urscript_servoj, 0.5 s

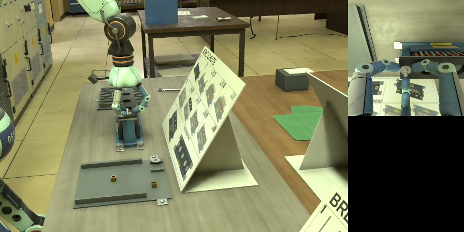R joints 15 27 106 3 39 -78, 451 -129 103, 0 0 -100, 50 86 0, 29, tips 0 -23 133, 19 11 133, -20 11 132. Torso joints 283. Base. Camera 448 -1238 530, 12 92 -37, 99 -14 -3
servoj([0.2703, 0.4739, 1.8580, 0.0556, 0.6828, -1.3537])
rq_move(203)
set_thumb([0.000, -0.023, 0.133])
set_index([0.019, 0.011, 0.133])
set_middle([-0.020, 0.011, 0.132])
set_torso([0.283])
set_base([0.000, 0.000, 0.0000])

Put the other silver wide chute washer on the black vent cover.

servoj([0.3077, 0.4242, 1.7810, 0.0558, 0.8101, -1.4619])
rq_move(201)
set_thumb([0.000, -0.024, 0.132])
